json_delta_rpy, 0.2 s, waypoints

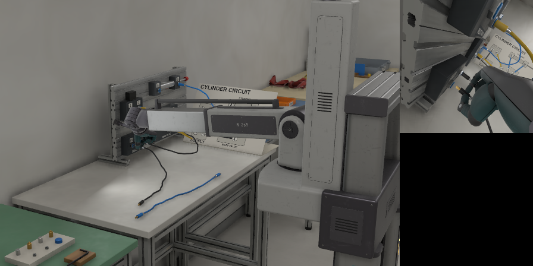R 833 -278 76, 20 -16 -97, 8 -98 18, 0, tips 20 37 104, 19 57 104, 7 33 70, -8 29 63, -17 31 56. Base. Camera -474 1720 809, 44 -86 -27, -89 -46 0

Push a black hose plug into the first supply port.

{"arm": {"position": {"x": 1.0, "y": 0.1, "z": 0.5}, "rotation": {"roll": 0.0, "pitch": 0.0, "yaw": 0.3}, "thumb": {"thumb_x": 0.3, "thumb_y": 7.6, "thumb_z": -5.8}, "index": {"index_x": 1.6, "index_y": -5.7, "index_z": -2.8}, "middle": {"middle_x": 0.0, "middle_y": 0.2, "middle_z": -0.2}, "ring": {"ring_x": 0.2, "ring_y": 0.2, "ring_z": -1.2}, "little": {"little_x": 1.0, "little_y": 0.1, "little_z": 0.2}}}
